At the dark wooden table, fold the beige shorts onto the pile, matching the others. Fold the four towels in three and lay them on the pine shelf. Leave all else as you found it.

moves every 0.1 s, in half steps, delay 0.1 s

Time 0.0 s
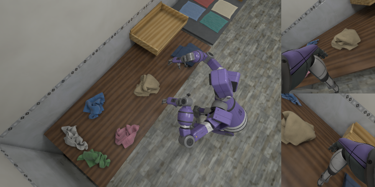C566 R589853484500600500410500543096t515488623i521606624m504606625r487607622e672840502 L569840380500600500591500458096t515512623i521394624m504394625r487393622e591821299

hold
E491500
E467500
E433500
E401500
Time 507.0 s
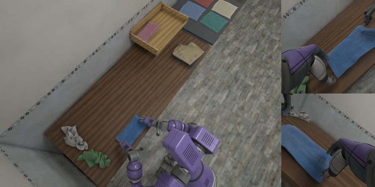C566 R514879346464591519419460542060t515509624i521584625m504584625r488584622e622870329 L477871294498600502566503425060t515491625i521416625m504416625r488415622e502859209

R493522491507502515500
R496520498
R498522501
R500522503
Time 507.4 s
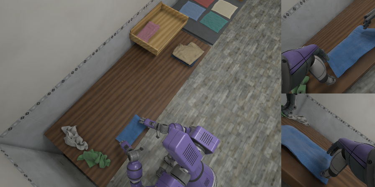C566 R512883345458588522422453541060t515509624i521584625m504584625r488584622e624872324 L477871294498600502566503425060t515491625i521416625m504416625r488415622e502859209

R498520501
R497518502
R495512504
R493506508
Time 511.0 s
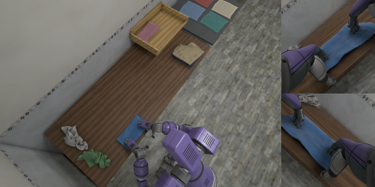C566 R516889337495600503412494547066t515506624i521588625m504588625r488588622e609871329 L490889299496600504567505426066t515494625i521412625m504412625r488413622e514867208

R535502473 L530500477
R535502473e532502495 L530500477
R533500474 L530502477
R535500473 L530502477i500501500
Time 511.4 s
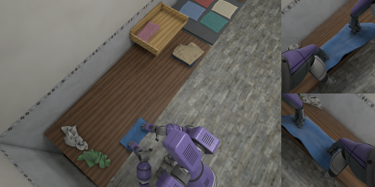C566 R523889331495600503412494547066t515506624i521588625m504588625r488588622e615872327 L496889294496600504567506426066t515494625i521412625m504412625r488413622e517867204

R536502472 L530500477m501501500
R531502475m499499500 L527500479
R519502485 L516500488i500501501
hold
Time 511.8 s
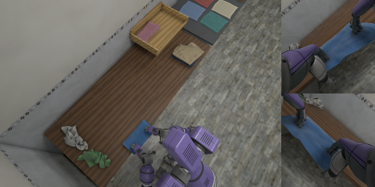C566 R530889326495600503412494547066t515506624i521588625m504588625r488588622e622872324 L502889289496600504567506426066t515494625i521413625m505412625r488413622e520867198

Ri500499500 L500502500m500501500
R500500500m500499500
Li500500499
hold
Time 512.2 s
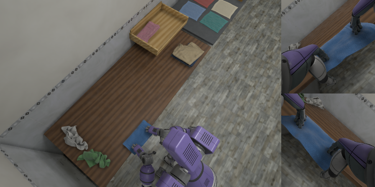C566 R530889326495600503412494547066t515506624i521587625m503587625r488588622e622872324 L502889289496600504567505426066t515494625i521413626m505413625r488413622e520867198

Rm501499500 Li500499499m499501500
hold
R500502500500500503500 L500502500501500502500
R503504500505500513500 L502504496513500510500
R506508498514500525500 L505508493523500520500e528490445
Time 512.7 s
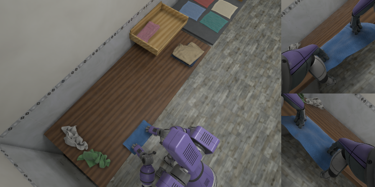C566 R530889326491599505412490547065t515506624i521587625m504587625r488588622e625872323 L502889289493599508567510426066t515494625i521413625m504413625r488413622e522867195

R508508494517500532500m500500501 L507508492526500523500
R508508494516500533500 L506508495527500525500
R508510497517500532500m500501500 L505510496527500525500
R508512497517500532500i500501500 L505510493527500525500m500499500
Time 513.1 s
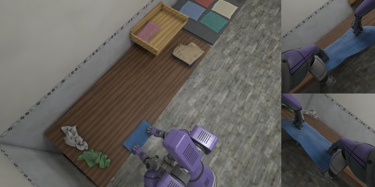C566 R531891325470594516417466544066t515506624i521587625m504587626r488588622e637870319 L502891289477594525563534430066t515494625i521412625m504413625r488413622e528866186

R506510495517500532500 L505510493527500525500
R505508496517500532500e542490440 L506510495528500523500
R502510499516500530500e529494429 L502510499526500523500
R498510501515500529500e513500413 L498510501523500523500e578506502
